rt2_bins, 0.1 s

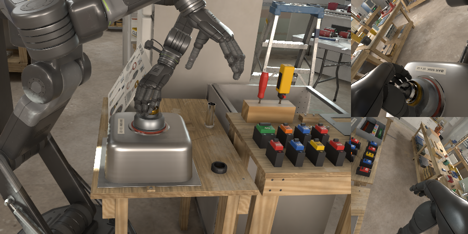R 528 -187 391, -1 0 -100, 100 0 -1, 96, tips 15 -12 123, 21 106 124, 4 106 125, -13 107 122, -28 104 102. L 312 -29 192, 0 -1 -100, 34 94 -1, 63, tips 15 -8 124, 22 -86 125, 4 -86 125, -13 -86 122, -27 -89 109. Base. Camera 675 -995 623, -25 88 -41, 95 30 7

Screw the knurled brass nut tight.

0 128 128 128 128 128 128 0 128 128 128 128 128 128 128 128 128 128 128 128 128 128 128 128 127 128 128 128 134 85 128 128 128 128 128 128 128 128 128 128 128 128 128 128 128 128 128 128
